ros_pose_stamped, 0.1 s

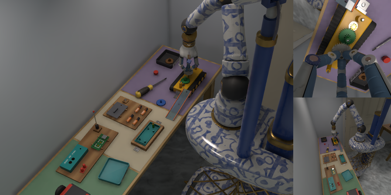R 389 -237 865, 0 0 -100, 100 0 0, 5, tips 0 -12 146, 9 4 146, -8 4 146. Base. Camera -288 1042 2102, 42 -57 -70, -84 -55 -6
pose: {position: {x: 0.3887, y: -0.2371, z: 0.8646}, orientation: {x: -0.708, y: -0.706, z: -0.001, w: 0.001}}
gripper: {position: 0.0049}
thumb: {thumb_x: 0.0000, thumb_y: -0.0121, thumb_z: 0.1461}
index: {index_x: 0.0093, index_y: 0.0041, index_z: 0.1457}
middle: {middle_x: -0.0084, middle_y: 0.0037, middle_z: 0.1461}
base: {forward: 0.0000, left: 0.0000, turn_left: 0.000}

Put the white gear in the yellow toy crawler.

pose: {position: {x: 0.3888, y: -0.2372, z: 0.8595}, orientation: {x: -0.708, y: -0.706, z: -0.001, w: 0.000}}
gripper: {position: 0.0000}
thumb: {thumb_x: 0.0000, thumb_y: -0.0011, thumb_z: 0.1403}
index: {index_x: 0.0000, index_y: -0.0043, index_z: 0.1389}
middle: {middle_x: 0.0009, middle_y: -0.0047, middle_z: 0.1399}
base: {forward: 0.0000, left: 0.0001, turn_left: 0.000}
